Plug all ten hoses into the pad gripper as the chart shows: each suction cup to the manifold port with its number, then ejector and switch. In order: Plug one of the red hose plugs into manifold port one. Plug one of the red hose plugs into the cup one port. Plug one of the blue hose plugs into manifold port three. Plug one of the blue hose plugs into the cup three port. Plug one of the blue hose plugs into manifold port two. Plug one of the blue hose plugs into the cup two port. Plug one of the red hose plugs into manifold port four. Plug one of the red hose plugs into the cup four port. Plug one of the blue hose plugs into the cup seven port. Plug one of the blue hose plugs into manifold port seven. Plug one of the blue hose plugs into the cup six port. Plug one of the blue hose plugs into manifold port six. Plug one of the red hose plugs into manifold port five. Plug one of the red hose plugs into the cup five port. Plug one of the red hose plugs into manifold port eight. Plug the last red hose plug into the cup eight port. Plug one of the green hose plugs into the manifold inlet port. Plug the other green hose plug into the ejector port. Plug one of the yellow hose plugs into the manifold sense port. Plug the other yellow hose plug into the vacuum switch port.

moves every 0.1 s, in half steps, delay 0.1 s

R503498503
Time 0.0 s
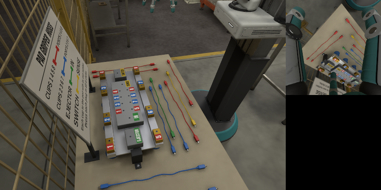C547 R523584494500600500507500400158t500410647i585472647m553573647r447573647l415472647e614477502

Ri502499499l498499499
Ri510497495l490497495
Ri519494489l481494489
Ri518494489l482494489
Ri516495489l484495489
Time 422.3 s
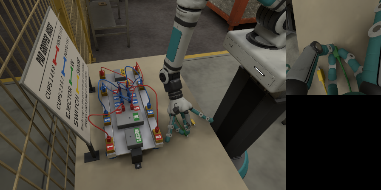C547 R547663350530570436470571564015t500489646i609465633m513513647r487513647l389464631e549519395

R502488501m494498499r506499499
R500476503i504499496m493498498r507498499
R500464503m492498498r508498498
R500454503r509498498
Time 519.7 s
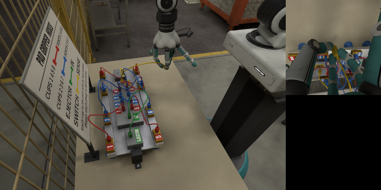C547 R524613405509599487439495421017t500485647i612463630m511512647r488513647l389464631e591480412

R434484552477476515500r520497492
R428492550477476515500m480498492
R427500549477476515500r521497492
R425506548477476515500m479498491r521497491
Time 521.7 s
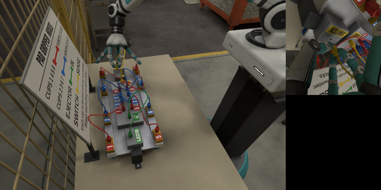C547 R467634428498580441496441420016t500485647i612463630m511512647r489513647l388464630e548526438

Rm472496487r528495486
Rm472496486
hold
Rm471496486r529495486
R504498498r529495485
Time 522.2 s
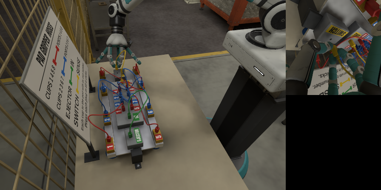C547 R467634428498580441496441420016t500485647i612463630m511512647r489512647l388464630e548525438

Rm471496486
Rm470496485r530494485
hold
Rr531494484
R501502498499500502500m469496485
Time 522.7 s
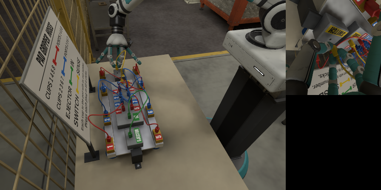C547 R467634428498580441496441420016t500485647i612463630m511512647r489513647l388464630e548525438

R503510497496500502500
R503514497m469496484r532494483
R501510498m468496484
R501508498
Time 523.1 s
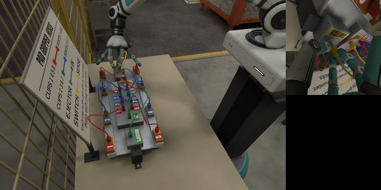C547 R467636428497579439496439421016t500485647i612463630m511512647r489513647l388464630e547527439

R503510500m468496483r533494482
R504510501m467496483
R504510498
R504508498r533493482
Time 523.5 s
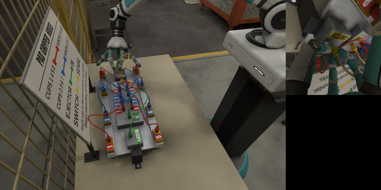C547 R467638428497579439496439421016t500485647i612463630m511513647r489513647l388464630e547528439

Rm466495482r533493481
Rr534493481
hold
Rm465495481r534492481
R504508498r534492480
R504512498m464495481
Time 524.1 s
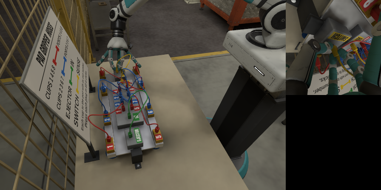C547 R467638428497579439496439421016t500485647i612463630m511513647r489513647l388464630e547528439

R505516497r535492480
R507520495m464495480
R507522495m463495480
R507522498m463494479r535491479
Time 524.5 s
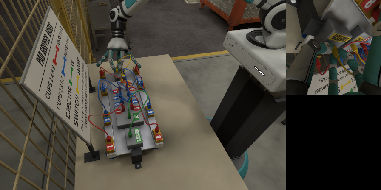C547 R467639427497579439497439421017t500485646i612463630m512513647r490513647l388464630e546529439

Ri499501501
R506516499t500495502m463494479
R506510499i499500500r536491478
R504500498t500494503i500500499m463493479
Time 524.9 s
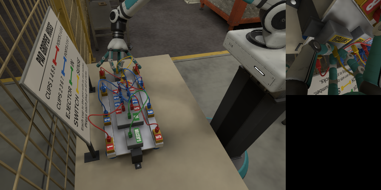C547 R467640428497579439496439421014t500489645i613464629m511513647r489513647l388464630e546530439

R504498498t500494503m462493479
Rt500494503i501499499m462493479
Rt500494503i500500501r537491478
Rt500493503
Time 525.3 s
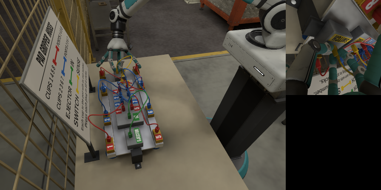C547 R467640428497579439496439421014t500487645i613464629m511512647r489512647l388464630e546529439

Rt500495503i499500501m469495484r531494484l499500499
Rt500498501m488498496r511497496
R503500500t500499500i499500501m494499498r505499498
Rm496499499r504499499l500500499
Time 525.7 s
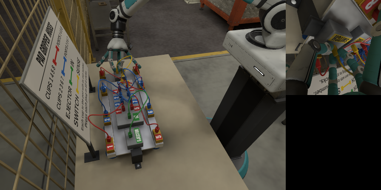C547 R467640428497579439496439421015t500487646i611464630m512512647r489512647l389464631e547529439

Ri498501502r504499498l499499499
Rt500498501i499500501m496500499r504500499l498499498
Rt500495501m498503499r501503499l496499496
Rt500491501i499500501m500506499r499506499
Rt500491501m501506499r499506499l497499497
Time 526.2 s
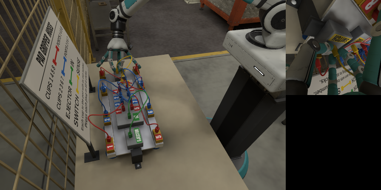C547 R467640428497579439496439421018t500486645i611464631m513513647r487513647l390464632e546529439

Rt500490502m500507499r500506499l498499498
Rt500489504i499500500r500504500
Rt500489504m500504500r500503500l497499497
Rt500488504i500500499
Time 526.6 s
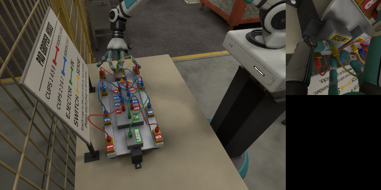C547 R467639427497579439496439421027t500482644i610464632m514519646r486519646l390464632e546529439

R502502501t500488504i504499496m500500501r500499500
Rt500485505i505498495m501500500r499500500
R502502501t500484505r498501500
R503498500t500483506i505498495
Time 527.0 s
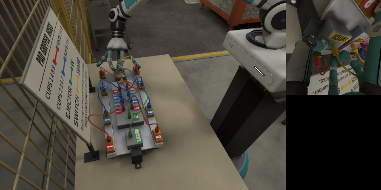C547 R467639427498579439496439421030t500480644i610465632m514520647r486520646l389464631e546529439

R504492501t500482506m501501500r499501500
R503484503
R505468507t500485504i503499497
R504450511t500489503
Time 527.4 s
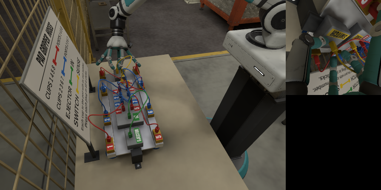C547 R467636428497579439496439421040t500468648i611464631m515521646r485521646l389464631e547527439

R503434518t500502500
R504426524t500508498m502502500r499502500
R504422527503500500500t500508497m502503500r498503500
R507418529506502499500t500507497m501501500r499501500
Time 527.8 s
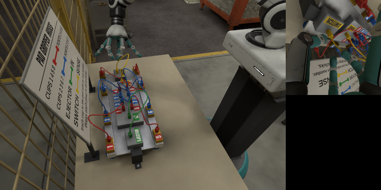C547 R468623432497580440496439420042t500467649i612464630m516522646r484522646l389464631e551521439

R516418531508506499500t500500499m502503500r498503500
R528420533513510497500t500500499m501501500r499501500
R543426532517512498500t500496500m503503500r497504500
R558432534518514497500t500499500m501501500r499501500
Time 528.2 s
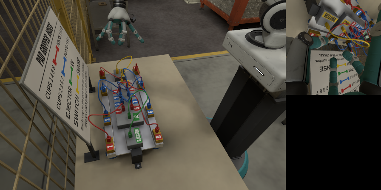C547 R471606439495584446491446416044t500470646i612464630m518524646r482524646l389464631e558509439

R570442534519514495500t500497500m502503500r498503500
R579450533521514496500t500499500m501501500r499501500
R580462529520512498500t500496500m502504500r498504500
R577474526518512497500t500499500m501501500r499501500
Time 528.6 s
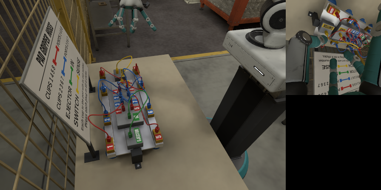C547 R486595446491591460480459411050t500467647i612464630m519527647r481526646l389464631e573494435

R560484521517510495500t500496500m502503500r498503500
R544490512513508497500t500494500m504505500r496505500
R526494506507504498500t500491500m505507500r495508500
hold
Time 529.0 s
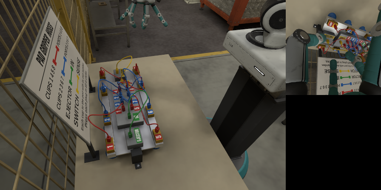C547 R498592450490595470473468409060t500461647i612464630m522531647r478531646l389464631e585485431

Rr497504500
hold
Rm501501500
hold
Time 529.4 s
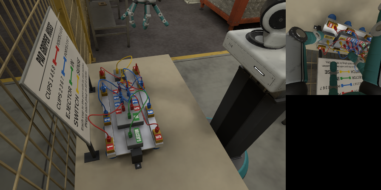C547 R498592450491595470473469409071t500456647i612464630m525535647r474536647l389464631e586485431

hold
hold
hold
hold
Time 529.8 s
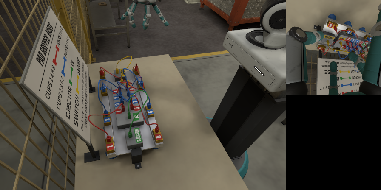C547 R498592450491595470473469409072t500456647i612464630m526535647r474536647l389464631e585485431

hold
hold
hold
hold
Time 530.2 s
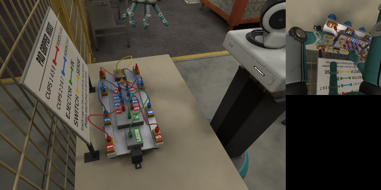C547 R498592450491595470473469409072t500456647i612464630m526535647r474536647l389464631e585485431

done
